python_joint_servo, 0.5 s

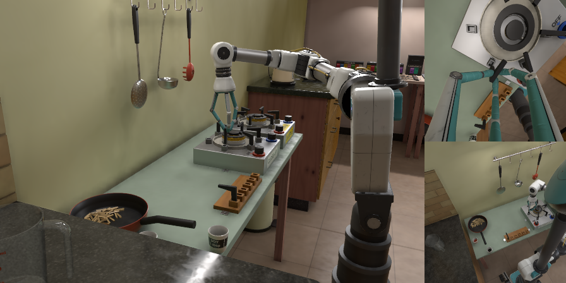R joints 109 64 -94 90 -82 102 29, 523 -351 944, -10 1 -100, -99 3 10, 11, tips 0 -9 198, 10 7 201, -11 7 201. Torso joints 262. Camera 142 1017 1357, 29 -90 -31, -95 -31 1
arm.servo_j([1.904, 1.120, -1.648, 1.578, -1.430, 1.772, 0.498])
arm.gripper.move(0.011)
arm.move_thumb(0.000, -0.009, 0.198)
arm.move_index(0.010, 0.007, 0.201)
arm.move_middle(-0.011, 0.007, 0.201)
torso.move(0.262)

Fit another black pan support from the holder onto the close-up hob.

arm.servo_j([1.894, 1.128, -1.648, 1.551, -1.432, 1.763, 0.513])
arm.gripper.move(0.012)
arm.move_thumb(0.000, 0.013, 0.189)
arm.move_index(0.000, -0.011, 0.195)
arm.move_middle(-0.001, -0.013, 0.194)
